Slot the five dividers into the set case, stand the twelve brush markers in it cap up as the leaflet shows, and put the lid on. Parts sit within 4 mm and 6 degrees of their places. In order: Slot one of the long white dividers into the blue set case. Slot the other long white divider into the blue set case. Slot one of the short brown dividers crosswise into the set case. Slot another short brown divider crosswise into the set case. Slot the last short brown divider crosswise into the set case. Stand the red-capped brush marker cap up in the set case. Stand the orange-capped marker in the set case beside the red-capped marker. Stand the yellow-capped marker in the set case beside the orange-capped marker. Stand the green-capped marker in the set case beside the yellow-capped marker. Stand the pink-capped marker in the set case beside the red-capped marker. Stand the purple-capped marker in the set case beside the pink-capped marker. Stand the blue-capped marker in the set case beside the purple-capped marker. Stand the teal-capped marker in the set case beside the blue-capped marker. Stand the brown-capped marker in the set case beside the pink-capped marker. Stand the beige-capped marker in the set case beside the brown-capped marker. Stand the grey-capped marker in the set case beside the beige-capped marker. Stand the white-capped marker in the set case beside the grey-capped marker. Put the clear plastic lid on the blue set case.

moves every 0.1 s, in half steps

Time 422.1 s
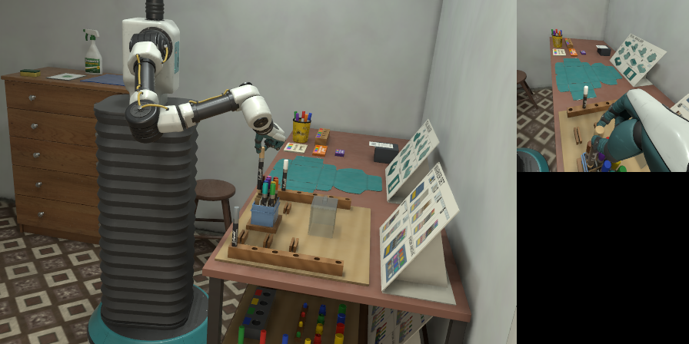C519 R515611650479588543576487564004t516532624i517558626m506545563r490543556l478542551e430584609

hold
hold
R501498504
hold
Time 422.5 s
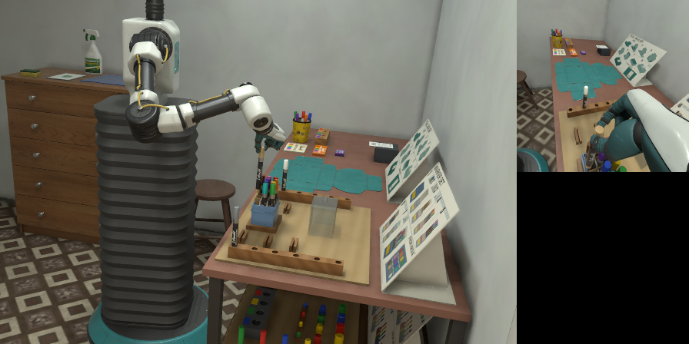C519 R516611650479588543576487564004t518532624i517558626m506545563r490543556l478542551e430584609

R500498503
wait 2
R500498503t501518494
hold
R501500502499500498500
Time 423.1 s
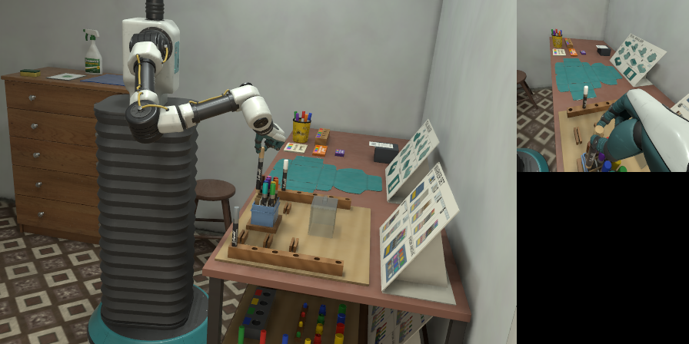C519 R516612650479588543576487564004t517533624i517559626m506545563r490543556l478542551e430584609

R503500500499500496500
R503502500
R500504500
R500506503
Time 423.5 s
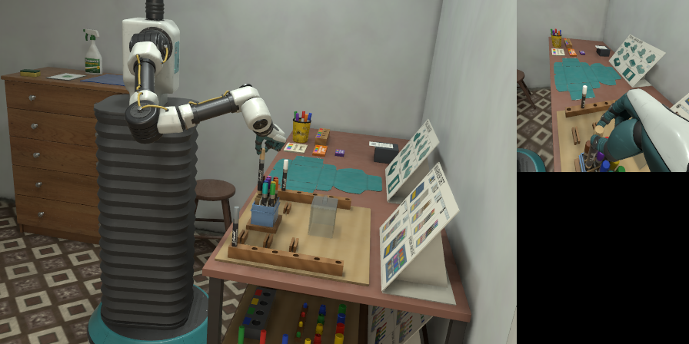C519 R516613650481588543575485564004t517533624i517559626m506545563r490543556l478542551e430585609

R502508503
R504508502
R506508501
R506508501
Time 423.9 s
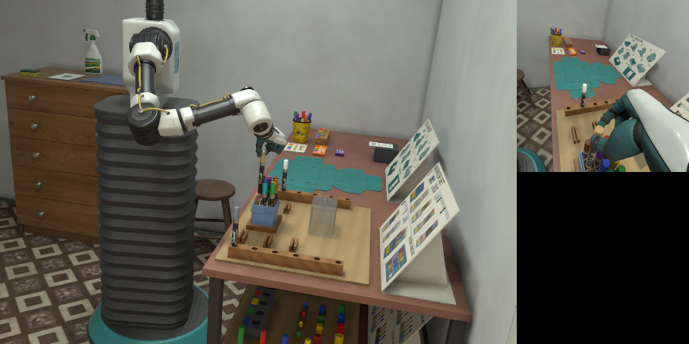C519 R517615650481588543575485564004t517533624i517559626m506545563r490543556l478542551e430587611

R506506501
R504506502
R501508502
R500510503
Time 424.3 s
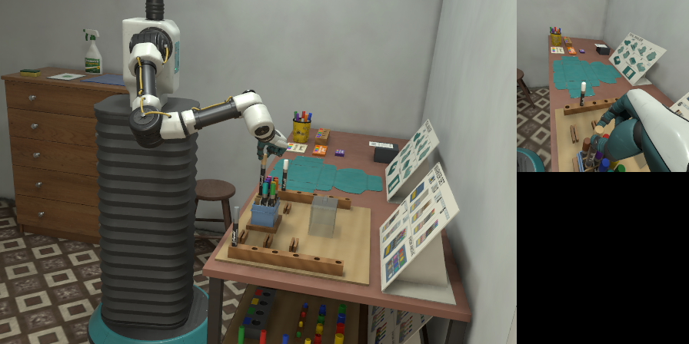C519 R518617649481588543575485564004t517533624i517559626m506545563r490543556l478542551e431589613

R498510501
R497508502
hold
hold
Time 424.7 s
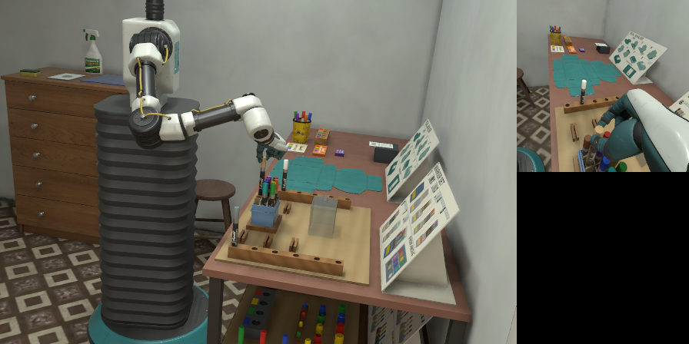C519 R517619649481588543575485564004t517533624i517559626m506545563r490543556l478542551e431590613

hold
R500508503t500515495i502485495
R500522503t500514495i502486495
R498534504i501487496
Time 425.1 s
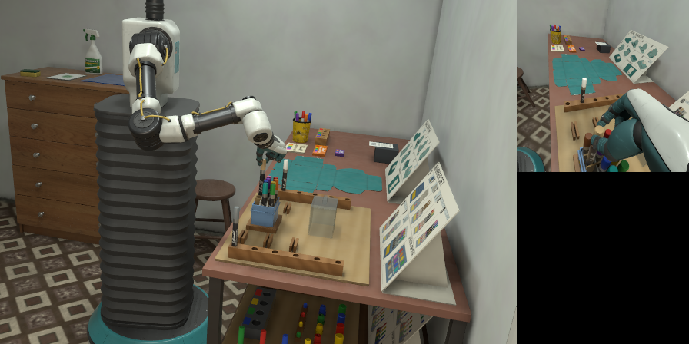C519 R517621649481588543575485564004t517533624i517559626m506545563r490543556l478542551e431591614

R498538504t500513496
R498540504i501488496
R497540502t500512497
R498538501
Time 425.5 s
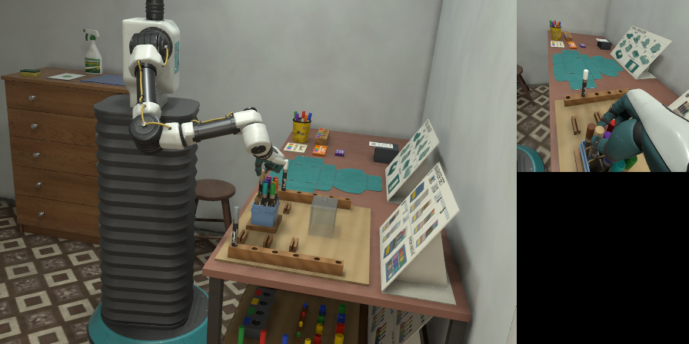C519 R517631650481588543575485564005t516532624i516559626m506545563r490543556l478542551e430596618

R500534503t501512496
R500528503i502489496
R500518503
R500508503
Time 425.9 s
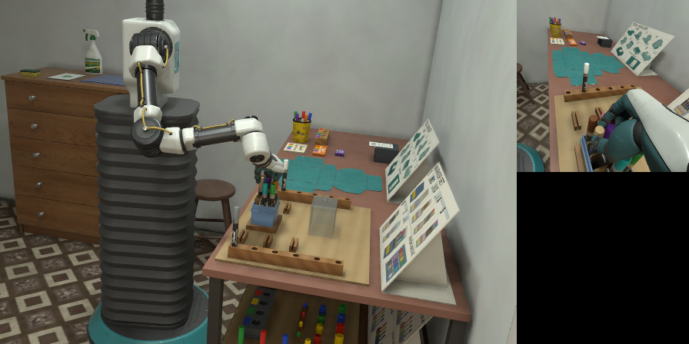C519 R517637650481588543575485564004t516532624i516559626m506545563r490543556l478542551e431599621

hold
R498500501
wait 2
R498498501t500506498i501494498
R497496500t499500500i500499500
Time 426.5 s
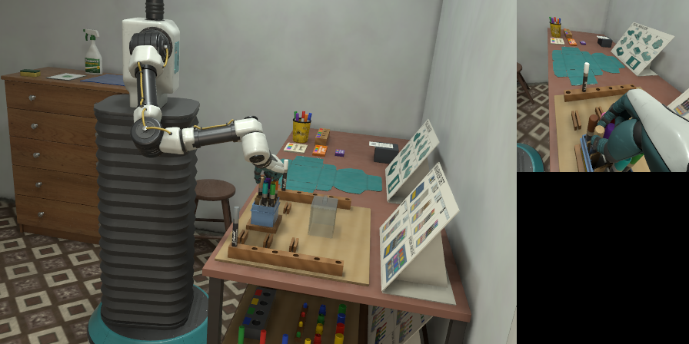C519 R517637650481588543575485564005t516532624i516559626m506545563r490543556l478542551e431599621

R496492498t500498500i500502500
R496486498t500496500i499504500
R496474498t500493500i499509500m500500502r500499502l500499501
R495462494i499508500m500499505r501496503l500500503
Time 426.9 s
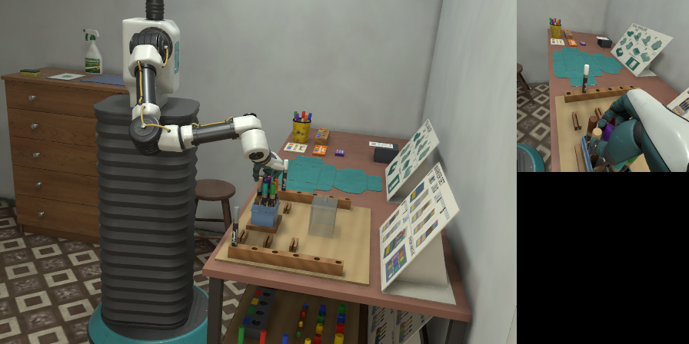C519 R516634648481588543575485564013t516527624i515565626m506545564r490543557l478541552e430597619

R490462470500504500500t499498500i499505500m500499504r500499505l500499503
R484470442502506499500m500499507r500499504l501498506
R477482415503508500500m500501504r500500507
R472490399503510500500m500501504r500499505l500500503
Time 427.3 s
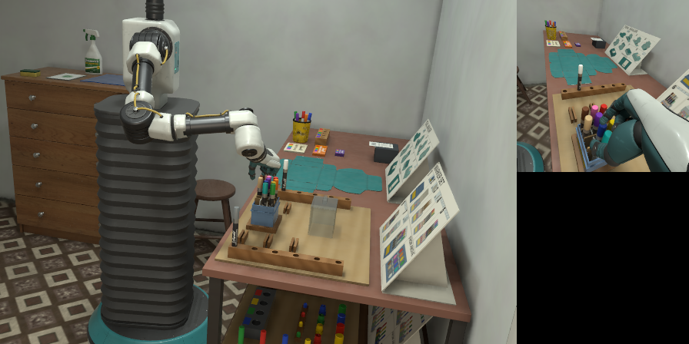C519 R513629635483588545578485560015t515526624i515569626m506544571r490540563l478539558e426585609

R470496393502510499500m500500502r500500504l500500502
R470498393500510500500m500499503
R471496394500510500500m500500502r500500501
R470496395500510500500m500500502l501500501
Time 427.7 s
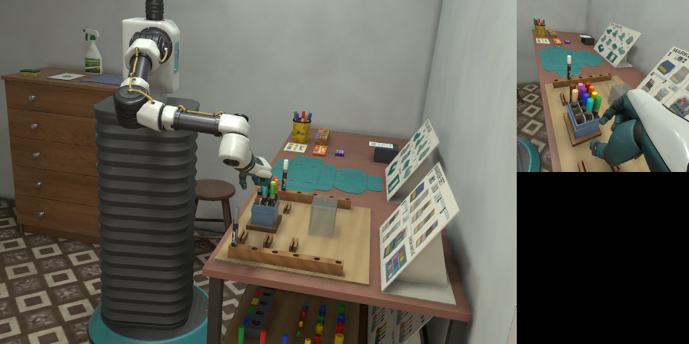C519 R507629612487588546583484554015t515526624i515569626m506543573r490540566l478539559e423573602

R469496394502510499500
R469498394502510499500
R473500406501508502500
R476506421501508502500
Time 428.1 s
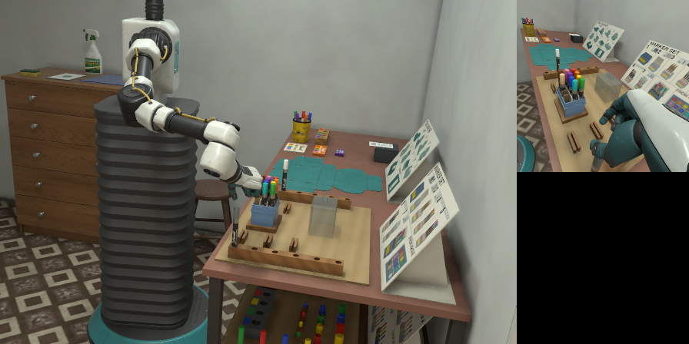C519 R501629590491587549586482548015t515526624i515569626m506543574r490540566l479539560e426571602

R482524456
R488538484
R494540505498500501500
R497532512
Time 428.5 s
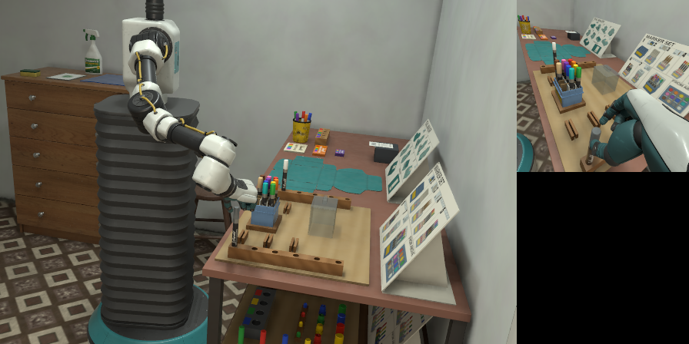C519 R499637585492587549587482546015t515526624i515569626m506543574r490540566l479539560e433576605

R497518512
hold
hold
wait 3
R496494505
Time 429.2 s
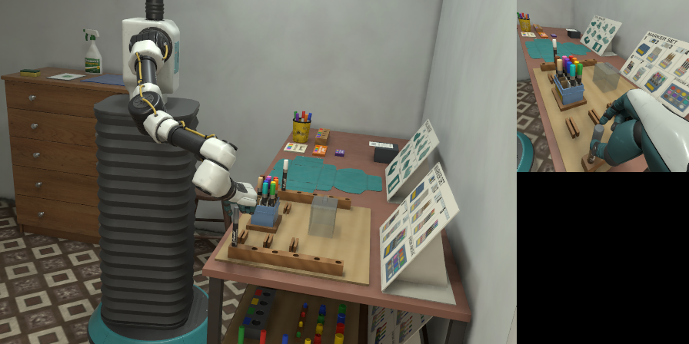C519 R499639586491587549587483546015t515526624i515569626m506543574r490540566l479539560e433577606

hold
hold
R499494506
hold
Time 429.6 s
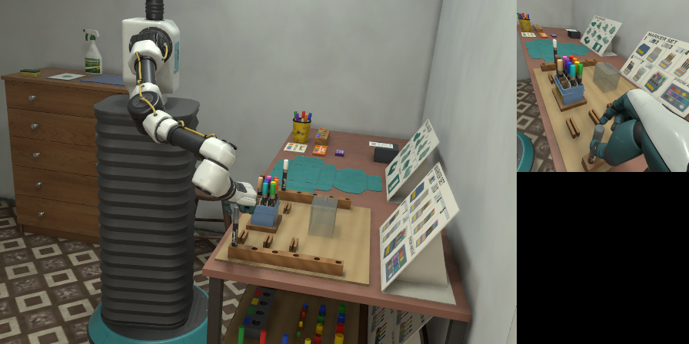C519 R499638586491587549587483546015t515526624i515569626m506543574r490540566l479539560e433577606

hold
R499494506t500504500i501493499
R500492507
Rt500504500i501494500
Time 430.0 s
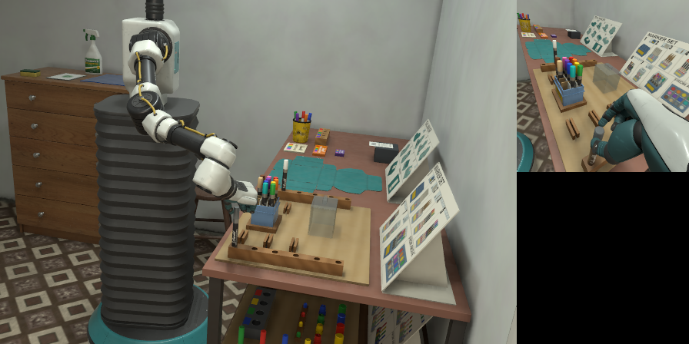C519 R499638587491587549587483546009t515529624i516563625m506543574r490540566l479539560e433577606

Rt500504500i500496500
Ri500496500
Rt499503500i500495500
Rt500502499i500497499
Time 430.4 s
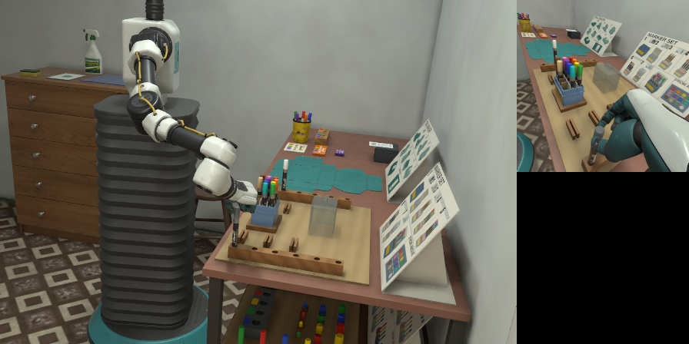C519 R499638587491587549587483546006t515531624i515560626m506543574r490540566l479539560e432577606

R498492504t500508497i501492497m500500498r500500498l500500498
R498478504t501515495i502486494m500500497r500500497
R498460504t502517495i503485495l501500497
R499440506m500500497r500500497
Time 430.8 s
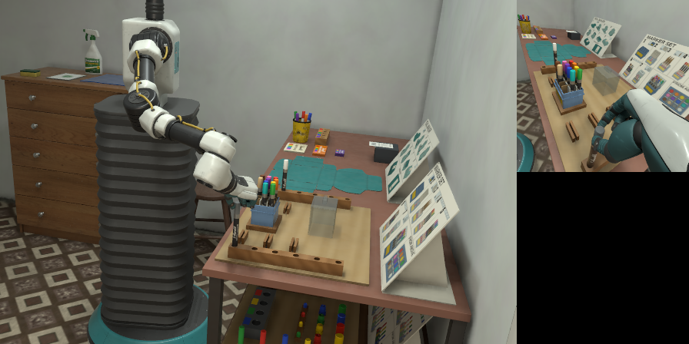C519 R499633587491587549587483546004t515533624i516559625m507544572r490540563l479539557e430575604

R501428514m500500497r500500497l501501498
R507434540500496500500t501515495i502485494m500500497l500500498
R516446568500490500500m500500497r500500497l500500498
R522456593498486501500
